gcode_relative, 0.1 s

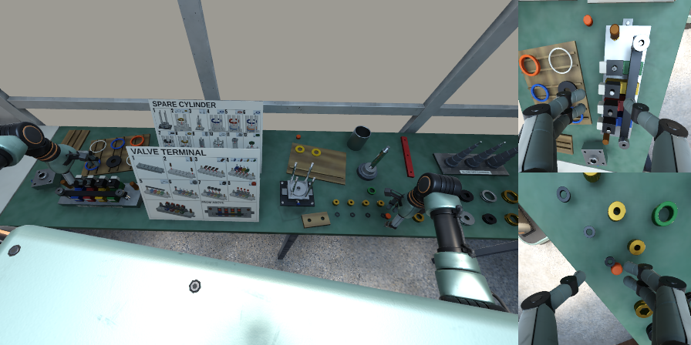R 443 -417 51, -1 0 -100, 92 -38 -1, 53, tips 0 -36 145, 12 35 146, -12 35 146. L 389 668 147, 14 1 -99, -98 -15 -14, 53, tips 0 36 145, 12 -35 146, -12 -35 146. Base. Camera 120 12 788, 50 8 -86, 17 -99 0

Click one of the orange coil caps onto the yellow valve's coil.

T1 G91 G1 X5.0 Y-4.2 Z-1.7 A-0.1 B0.0 C2.6 S53.5
T2 G91 G1 X0.0 Y0.0 Z0.0 A0.0 B0.0 C0.0 S53.9
